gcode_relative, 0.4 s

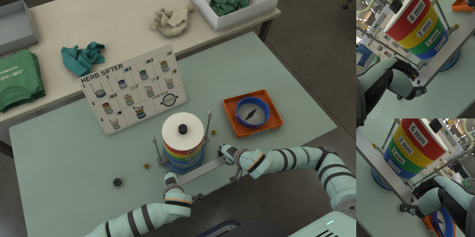R 403 -110 152, 0 1 -100, 99 12 0, 24, tips 14 22 104, 17 59 105, 4 58 105. L 400 107 152, 0 0 -100, -100 9 0, 24, tips 13 -22 104, 18 -59 105, 3 -58 104. Base. Camera 194 154 1062, 43 -18 -89, -43 -90 -3

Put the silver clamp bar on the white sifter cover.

T1 G91 G1 X21.2 Y-0.2 Z91.5 A0.2 B0.0 C-0.5 S9.1
T1 M100 (thumb) 2.2 11.3 -8.2
T1 M100 (index) -0.2 -6.9 -4.8
T1 M100 (middle) 0.5 -3.9 -2.6
T2 G91 G1 X21.8 Y0.5 Z90.9 A-0.1 B0.0 C-0.5 S8.9
T2 M100 (thumb) 1.3 -6.6 -4.9
T2 M100 (index) 0.6 4.9 -3.0
T2 M100 (middle) 0.3 1.8 -0.9
